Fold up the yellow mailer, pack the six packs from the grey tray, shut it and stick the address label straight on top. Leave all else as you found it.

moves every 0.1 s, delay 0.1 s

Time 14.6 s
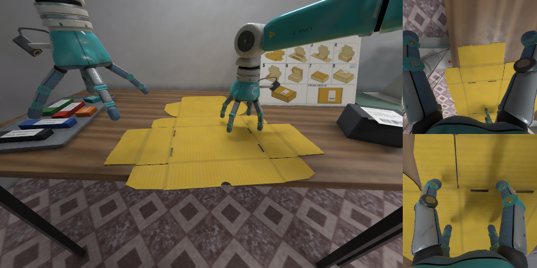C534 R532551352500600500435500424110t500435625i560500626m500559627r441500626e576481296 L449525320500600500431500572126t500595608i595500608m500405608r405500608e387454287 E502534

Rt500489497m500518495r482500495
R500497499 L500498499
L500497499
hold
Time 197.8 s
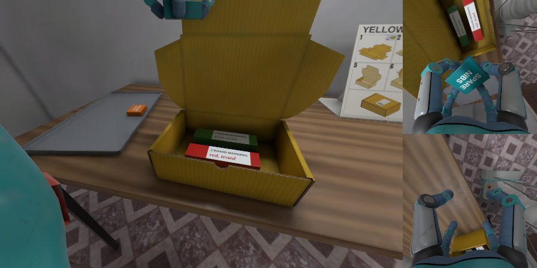C536 R592521262500600500401500490079t500454623i546500623m500546623r454500623e624448200 L495490317500600505518505402054t500533623i534500623m500465623r477500622e428440341 E540536

L550508477500511500500
L538522483501511499500
L523536489501511499500
L510550495500511500500
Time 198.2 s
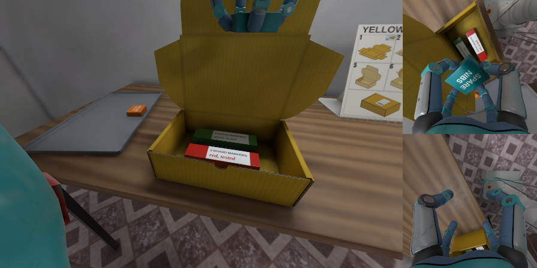C536 R592521262500600500401500490079t500454623i546500623m500546623r454500623e623448200 L517495308500600506501506400054t500533623i534500623m500465623r477500622e454443342 E540536

L502557498501511499500m499519494e508531504
L499560499501511499500m499519494e504532504
L498556499500511500500m499519494
L499534499500507500500m499519494
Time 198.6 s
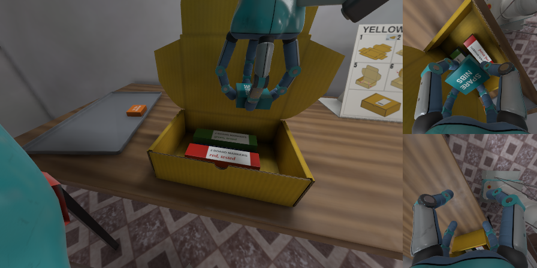C536 R592521262500600500401500490079t500454623i546500623m500546623r454500623e624448200 L520520307501600507484507402054t500533623i534500623m500465623r477500622e460457344 E540536

L499510499m498519494
Lm498519494
L499498499m498519494
Lm498519494r516500493
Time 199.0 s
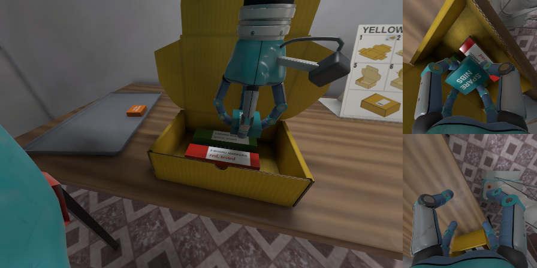C536 R592521262500600500401500490079t500454623i546500623m500546623r454500623e624448200 L519529307501600507478507403054t500533623i534500623m500465623r477500622e461462344 E540536

Lm498519494
L499500499m498519493
L499510500m498519493
L500521500m498519494
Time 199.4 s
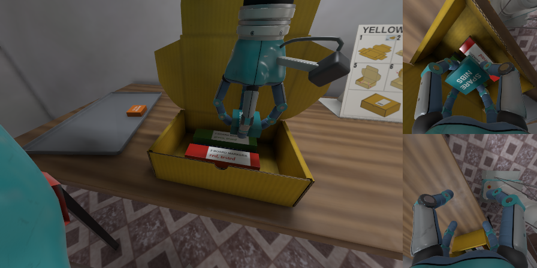C536 R592521262500600500401500490079t500454623i546500623m500546623r454500623e624448200 L519529307501600507478507403054t500533623i534500623m500466622r477500622e460462344 E540536

L500524500m498519494
L500522499m498519494
L499517499m498519494
L499512499m498519494
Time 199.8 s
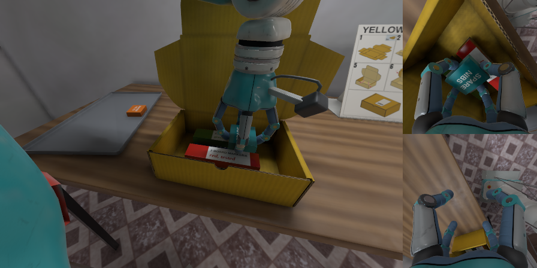C536 R592521262500600500401500490079t500454623i546500623m500546623r454500623e624448200 L520539307501600506478507403054t500533623i534500623m500466622r477500622e461469344 E540536

L500505500m498519494
Lm498519494
L499499499m498519494r516501493
Lm498519494r516501493
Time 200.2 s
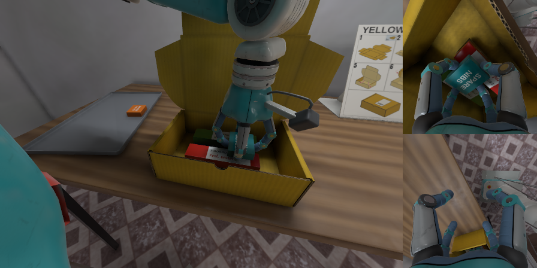C536 R592521262500600500401500490079t500454623i546500623m500546623r454500623e624448200 L520543307501600507478507403054t500533623i534500623m500466622r477500622e462471344 E540536

Lt500490497i485500496m498514496r512500495
Lt500497499i495500499m499505499r504500499
Lt500501500i501500500m500499500r499500500
Lt500502500i502500500m500498500r498500500
